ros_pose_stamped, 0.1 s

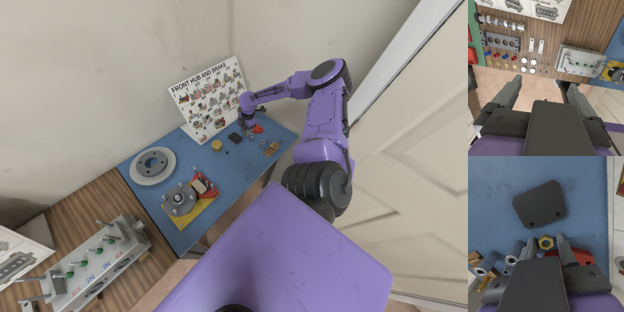R 461 -517 13, 0 0 -100, 98 -20 0, 42. L 420 429 379, 0 0 -100, 0 -100 0, 94. Base. Head -46 56. Camera 99 -51 659, 39 -40 -83, -72 -70 0
right_pose: {position: {x: 0.4610, y: -0.5168, z: 0.0133}, orientation: {x: 0.773, y: 0.634, z: 0.002, w: 0.001}}
right_gripper: {position: 0.0424}
left_pose: {position: {x: 0.4201, y: 0.4292, z: 0.3789}, orientation: {x: -1.000, y: 0.000, z: 0.000, w: 0.000}}
left_gripper: {position: 0.0940}
base: {forward: 0.0000, left: 0.0000, turn_left: 0.000}
head: {pan: -0.800, tilt: 0.982}

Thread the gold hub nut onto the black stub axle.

right_pose: {position: {x: 0.4612, y: -0.5167, z: 0.0133}, orientation: {x: 0.773, y: 0.634, z: 0.003, w: 0.001}}
right_gripper: {position: 0.0214}
left_pose: {position: {x: 0.4201, y: 0.4294, z: 0.3788}, orientation: {x: -1.000, y: 0.000, z: 0.000, w: 0.000}}
head: {pan: -0.798, tilt: 0.981}
